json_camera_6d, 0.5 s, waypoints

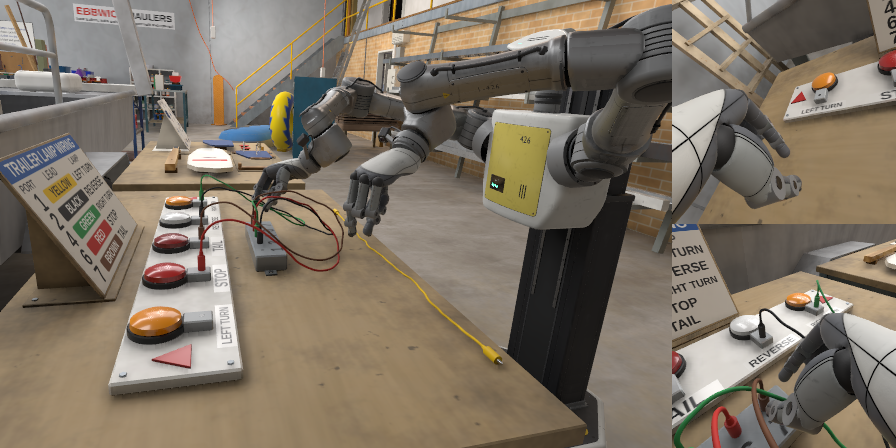R -187 -51 1122, -46 88 -16, -72 -26 65, 14, tips 15 29 134, 16 71 135, 6 47 80, -11 43 71. L 42 6 758, -22 96 19, 64 -1 77, 12, tips 15 -31 134, 17 -71 135, 7 -47 80, -11 -43 71. Base. Camera 370, 5 -96 -29
{"right": {"position": [-0.187, -0.051, 1.122], "rotation": [-0.524, -0.409, -0.747, -0.720, -0.256, 0.645], "gripper": 0.014, "thumb": [0.015, 0.029, 0.134], "index": [0.016, 0.071, 0.135], "middle": [0.006, 0.047, 0.080], "ring": [-0.011, 0.043, 0.071]}, "left": {"position": [0.042, 0.006, 0.758], "rotation": [-0.738, -0.292, 0.608, 0.638, -0.010, 0.770], "gripper": 0.012, "thumb": [0.015, -0.031, 0.134], "index": [0.017, -0.071, 0.135], "middle": [0.007, -0.047, 0.080], "ring": [-0.011, -0.043, 0.071]}, "base": [0.000, 0.000, 0.000]}

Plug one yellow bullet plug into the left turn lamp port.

{"right": {"position": [-0.149, -0.104, 1.148], "rotation": [-0.473, -0.130, -0.871, -0.806, -0.335, 0.488], "gripper": 0.012, "thumb": [0.015, 0.030, 0.134], "index": [0.016, 0.071, 0.135], "middle": [0.006, 0.047, 0.080], "ring": [-0.011, 0.044, 0.070]}, "left": {"position": [0.083, 0.025, 0.733], "rotation": [-0.675, -0.085, 0.733, 0.733, 0.037, 0.679], "gripper": 0.013, "thumb": [0.015, -0.030, 0.134], "index": [0.016, -0.072, 0.135], "middle": [0.007, -0.047, 0.080], "ring": [-0.011, -0.043, 0.071]}, "base": [0.000, 0.000, 0.000]}
